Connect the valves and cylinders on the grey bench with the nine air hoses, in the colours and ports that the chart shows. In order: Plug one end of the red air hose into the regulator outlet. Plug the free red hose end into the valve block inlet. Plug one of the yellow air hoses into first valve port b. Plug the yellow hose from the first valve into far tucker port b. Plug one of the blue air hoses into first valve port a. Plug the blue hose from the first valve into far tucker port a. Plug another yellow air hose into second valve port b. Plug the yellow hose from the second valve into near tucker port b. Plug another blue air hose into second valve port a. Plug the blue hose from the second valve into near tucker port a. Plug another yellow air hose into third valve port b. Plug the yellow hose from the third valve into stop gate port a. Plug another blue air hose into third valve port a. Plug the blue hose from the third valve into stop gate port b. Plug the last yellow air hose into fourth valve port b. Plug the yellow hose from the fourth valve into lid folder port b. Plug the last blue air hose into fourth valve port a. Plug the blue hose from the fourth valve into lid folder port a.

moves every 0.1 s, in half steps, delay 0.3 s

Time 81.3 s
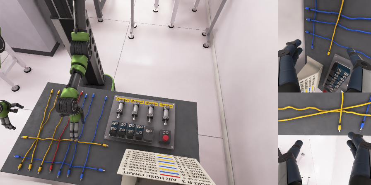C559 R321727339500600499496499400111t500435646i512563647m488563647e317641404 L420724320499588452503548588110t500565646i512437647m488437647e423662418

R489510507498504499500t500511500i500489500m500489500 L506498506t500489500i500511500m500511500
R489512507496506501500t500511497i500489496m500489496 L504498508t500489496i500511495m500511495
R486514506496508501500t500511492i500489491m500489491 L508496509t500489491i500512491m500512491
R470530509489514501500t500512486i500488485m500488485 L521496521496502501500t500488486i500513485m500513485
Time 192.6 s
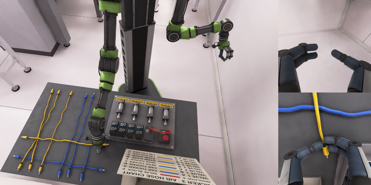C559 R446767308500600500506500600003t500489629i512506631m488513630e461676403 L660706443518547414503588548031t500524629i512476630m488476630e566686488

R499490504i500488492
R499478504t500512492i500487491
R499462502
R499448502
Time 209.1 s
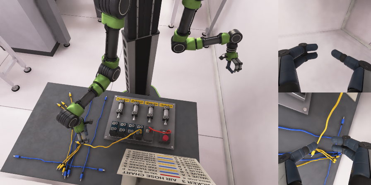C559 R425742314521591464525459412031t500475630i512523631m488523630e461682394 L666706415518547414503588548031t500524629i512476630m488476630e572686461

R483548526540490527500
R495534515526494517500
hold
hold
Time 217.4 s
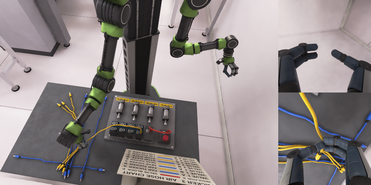C559 R422753308520597487545479413000t500493630i512505632m488505631e456686378 L666718415518547414503588548031t500524629i512476630m488476630e572697461

R499498502
hold
hold
R511508491492512500500
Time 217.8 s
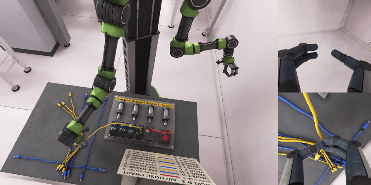C559 R422751308520597488552479417000t500494630i512505632m488505631e457687378 L666718415518547414503588548031t500524629i512476630m488476630e572697461

R525520481486524498500
R545526470482538497500
R556526467483548495500
R566524468485554493500
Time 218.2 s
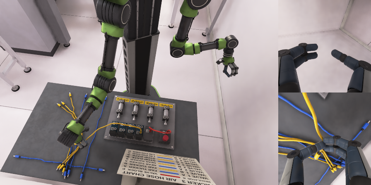C559 R423752307520597486550478416000t500494630i512505632m488505631e457687379 L666718415518547414503588548031t500524629i512476630m488476630e572697461

R570526471490558493500
R566524477494554492500
R558522482499546491500
R538514491500530494500
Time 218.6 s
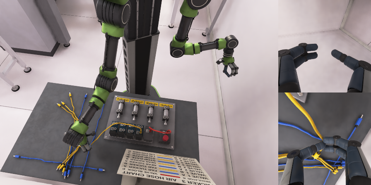C559 R432756302517595473527469409000t500494630i512505632m488505631e460688380 L666718415518547414503588548031t500524629i512476630m488476630e572697461

hold
hold
hold
hold
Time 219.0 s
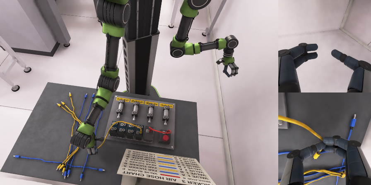C559 R440760298513594468503467406000t500494630i512505631m488505631e462689380 L666718415518547414503588548031t500524629i512476630m488476630e572697461

hold
hold
hold
R500496500
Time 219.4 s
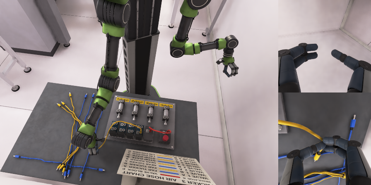C559 R441760298513594468502467406000t500494630i512505631m488505631e462689380 L666718415518547414503588548031t500524629i512476630m488476630e572697461

hold
hold
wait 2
R499490502e500490500 L499490502e500490500
R499474502e500476500 L499476502e500476500
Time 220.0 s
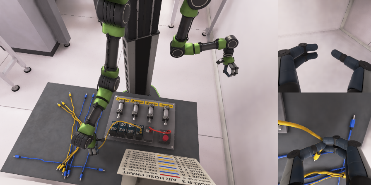C559 R441760298513594468502467406000t500494630i512505631m488504631e462689380 L666718415518547414503588548031t500524629i512476630m488476630e572697461

R499454502e499460502 L499456502e500460500
R501438503e501450503 L499440502e503450499
R501436503e501446503 L499436502e504446499
R501438503e499446502 L501438503e504444499
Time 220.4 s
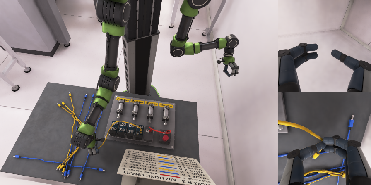C559 R440757298513594468502467406000t500494630i512505631m488504631e462686380 L666715415518547414503588548031t500524629i512476630m488476630e572694461

R499442502e500444500 L501442503e502446501
R499444502e500444500 L501446503e500444500
R499442502e500444500 L499444502e500444500
R499448502e500444500 L499450502e498444499
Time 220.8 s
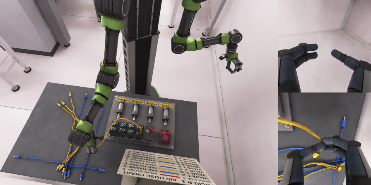C559 R441747298513594468502467406000t500494630i512504631m488504631e462677380 L666704415518547414503588548031t500524629i512476630m488476630e573686461

R499460502e499448497 L499460504e496448501
hold
hold
hold
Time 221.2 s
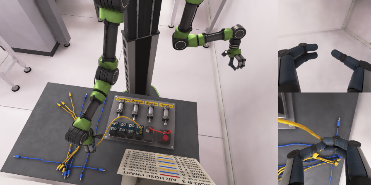C559 R441738298513594468502467406000t500494630i512504631m488504631e462668380 L666696415518547414503588548031t500524629i512476630m488476630e572677461

hold
B498500500
B491500500
B478501500
B464502500
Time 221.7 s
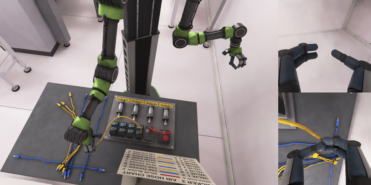C559 R440737298513594468502467406000t500494630i512504631m488504631e462666380 L666695415518547414502588548031t500524629i512476630m488476630e572675461

B452502500
B443502501
R500494508498500499500 B437502501
B434503501
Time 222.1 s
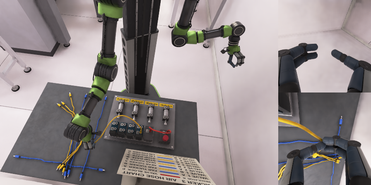C559 R437738307513594468502468405000t500494630i512504631m488504631e458666393 L663696424518548414503587549031t500524629i512476630m488476630e567675473

B433503500
B436502500
B442502500
B451502501
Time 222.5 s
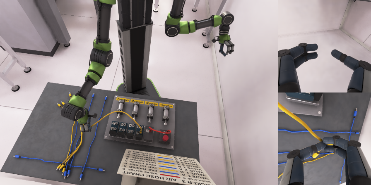C559 R428737333514593467502467406000t500494630i512505631m488504631e448666417 L653695450519547414502588548031t500524629i512476630m488476630e558675498

L501500498 B461502501
B473501500
B487500500
hold
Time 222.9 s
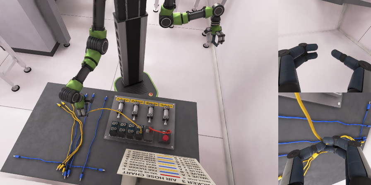C559 R420737354514593467502466406000t500494630i512505631m488504631e441666437 L645695472519547414502588548031t500524629i512476630m488476630e551675518

hold
hold
hold
hold
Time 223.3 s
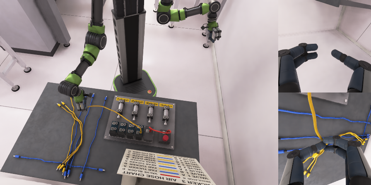C559 R418737358514593467502466406000t500494630i512505631m488504631e440666440 L643695476519547414502588548031t500524629i512476630m488476630e550675521

hold
hold
hold
hold
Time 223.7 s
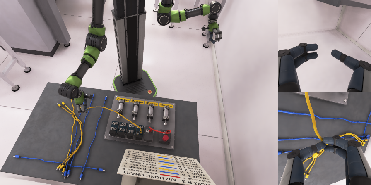C559 R419737358514594467502467406000t500494630i512505631m488504631e440666440 L644695476519547414502588548031t500524629i512476630m488476630e549675521

R500500500 L500500500
hold
hold
R510512514503514499500
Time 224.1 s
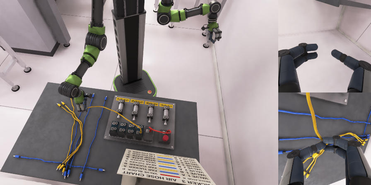C559 R419737358514594467502467406000t500494630i512505631m488504631e440666440 L644695476519547414502587548031t500524629i512476630m488476630e550675521

R524526522506528495500
R542544534511544493500
R550552543516554490500
R557560553521558488500
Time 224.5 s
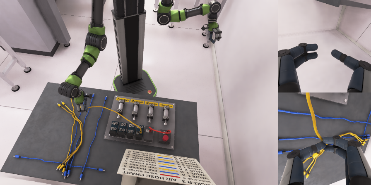C559 R419738358513594467499467405000t500494630i512505631m488504631e440667441 L643695476519547414502588548031t500524629i512476630m488476630e549675521

R560562563523558486500
R556562574529554488500
R551560579533546489500
R536552566530532491500
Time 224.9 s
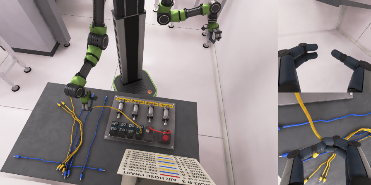C559 R427747365509596473470476408000t500494630i512505631m488504631e442668444 L644695476519547414502588548031t500524629i512476630m488476630e549675521

R521546546523518493500
R507542523514506494500
R501540511
R499528504503500499500
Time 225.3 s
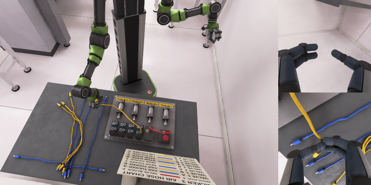C559 R435757377509599487447494415000t500494630i512504631m488504631e443669446 L644695476519547414502588548031t500524629i512476630m488476630e549675521

hold
hold
hold
hold
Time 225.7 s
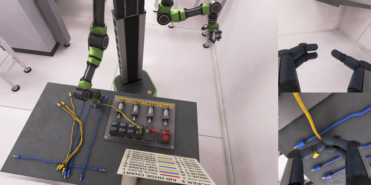C559 R435763379511599491446499416000t500494630i512505631m488504630e442667442 L644695476519547414502588548031t500524629i512476630m488476630e549675521

hold
hold
R499502502t500514489i500489492m500490493
R499504502t500508493i500495495m500495496
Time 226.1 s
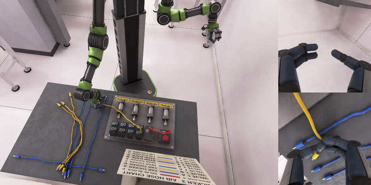C559 R435763379511599491446498416000t500494630i512505631m488504630e442667442 L644695476519547414502588548031t500524629i512476630m488476630e549675521

Rt500493499i500508499m500509500
Rt500483500i500517500m500516500
Rt500480500i500519499m500519500
Rt500482500i500518500m500517500
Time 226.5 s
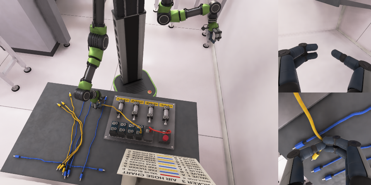C559 R435763379511599491446499416000t500494629i512505631m488505630e442667442 L644695476519547414502588548031t500524629i512476630m488476630e549675521

Rt500491500i500509500m500510500
hold
hold
Rt500496500i500504500m500504500
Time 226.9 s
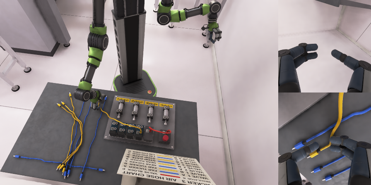C559 R435764379511599491446499416032t500474629i512524630m488523630e442667442 L644695476519547414502588548031t500524629i512476630m488476630e549675521

R499496502
R499492502t500497500
R501482503
R501468503500502500500
